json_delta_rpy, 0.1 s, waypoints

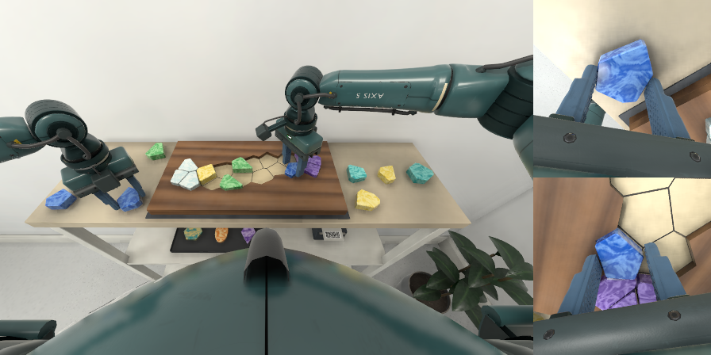R 466 -71 44, 1 0 -100, 82 57 0, 45. L 373 336 29, -1 0 -100, 64 -77 0, 49. Base. Head 0 50. Camera 107 0 422, 64 0 -77, 0 -100 0

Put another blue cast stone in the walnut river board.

{"right": {"position": {"x": -0.1, "y": -0.6, "z": 6.7}, "rotation": {"roll": -0.2, "pitch": 0.3, "yaw": -0.5}, "grip": 0.40}, "left": {"position": {"x": 0.0, "y": -1.1, "z": 9.8}, "rotation": {"roll": 0.1, "pitch": -0.5, "yaw": -0.4}, "grip": 0.35}, "head": {"pan": -0.2, "tilt": -0.3}}
